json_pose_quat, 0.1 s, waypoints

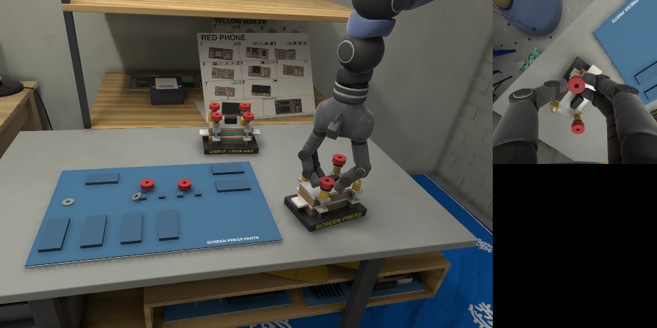R 541 -232 123, 0 0 -100, 93 37 1, 25, tips 0 -24 177, 15 22 178, -15 23 179. Base. Camera 170 296 522, 66 -54 -52, -60 -80 7
{"arm": {"position": [0.541, -0.232, 0.123], "rotation": [0.002, 0.562, 0.827, 0.002], "gripper": 0.025, "thumb": [0.000, -0.024, 0.177], "index": [0.015, 0.022, 0.178], "middle": [-0.015, 0.023, 0.179]}, "base": [0.000, 0.000, 0.000]}

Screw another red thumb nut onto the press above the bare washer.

{"arm": {"position": [0.541, -0.233, 0.123], "rotation": [0.002, 0.471, 0.882, 0.000], "gripper": 0.035, "thumb": [0.000, -0.029, 0.177], "index": [0.015, 0.028, 0.178], "middle": [-0.015, 0.029, 0.179]}, "base": [0.000, 0.000, 0.001]}
